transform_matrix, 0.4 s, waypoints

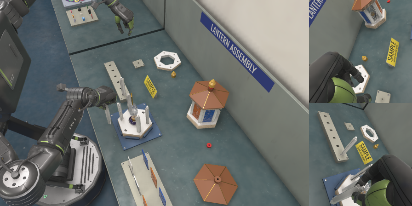R 402 -74 962, 2 4 -100, 52 85 5, 0, tips 15 37 124, 16 57 126, 6 45 63, -10 43 56, -22 42 51. L 499 339 1011, 0 0 -100, -87 50 0, 12, tips 15 -27 125, 15 -66 125, 6 -43 74, -10 -40 66, -22 -39 59. Base. Camera 547 -664 1731, 6 60 -80, 100 -10 0
right matrix: -0.852 0.523 0.018 0.402 0.523 0.851 0.042 -0.074 0.006 0.045 -0.999 0.962; gripper: 0.000; thumb: 0.015 0.037 0.124; index: 0.016 0.057 0.126; middle: 0.006 0.045 0.063; ring: -0.010 0.043 0.056; little: -0.022 0.042 0.051
left matrix: -0.500 -0.866 0.003 0.499 -0.866 0.500 -0.002 0.339 0.000 -0.003 -1.000 1.011; gripper: 0.012; thumb: 0.015 -0.027 0.125; index: 0.015 -0.066 0.125; middle: 0.006 -0.043 0.074; ring: -0.010 -0.040 0.066; little: -0.022 -0.039 0.059
base: 0.000 0.000 0.000

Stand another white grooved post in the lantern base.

right matrix: -0.737 0.676 0.028 0.465 0.676 0.736 0.032 -0.098 0.001 0.042 -0.999 0.948; thumb: 0.017 0.049 0.120; index: 0.018 0.045 0.121; ring: -0.010 0.043 0.055; little: -0.021 0.041 0.052
left matrix: -0.500 -0.866 0.003 0.500 -0.866 0.500 -0.002 0.339 0.000 -0.003 -1.000 1.011; thumb: 0.016 -0.028 0.125; index: 0.015 -0.067 0.125; middle: 0.006 -0.043 0.075; little: -0.021 -0.039 0.059
